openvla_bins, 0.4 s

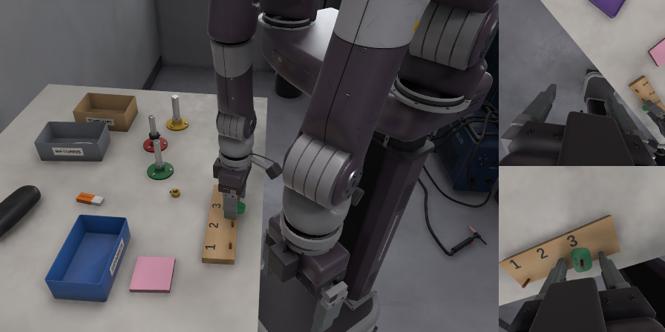R -33 85 890, -4 77 64, 25 -61 75, 62. L 64 174 530, -4 77 64, -56 -54 62, 94. Base. Camera 1465, 4 -77 -64

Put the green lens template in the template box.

128 128 128 128 128 128 81 128 128 128 128 128 128 255 128 128 128
